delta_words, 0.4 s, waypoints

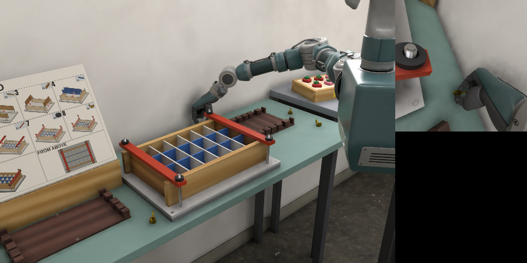R -1 667 1455, 0 100 0, -99 0 15, 3, tips 15 34 124, 16 60 125, 7 44 70, -10 40 62, -21 39 55. Base. Camera 660, -1 43 90, 100 3 0

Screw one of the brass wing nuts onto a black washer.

R right 8 up 76 near 22 cw 12 close 3t501508498i501492498m500500494r500500496l500501497 B500500500
